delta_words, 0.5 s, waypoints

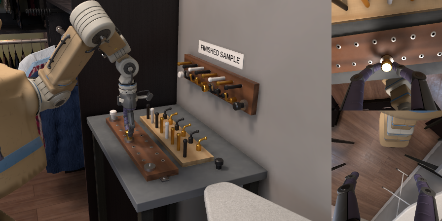R -361 318 514, 0 100 0, 59 0 81, 126, tips 0 -74 146, 0 74 147. L -124 505 1090, 0 100 0, 32 1 -95, 20, tips 0 18 145, 0 -18 146. Base. Camera 1423, 0 36 93, 100 -1 0

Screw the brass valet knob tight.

R tipaway 0 L right 1 up 1 cw 43 close 15t500460474i500553456 B500500500
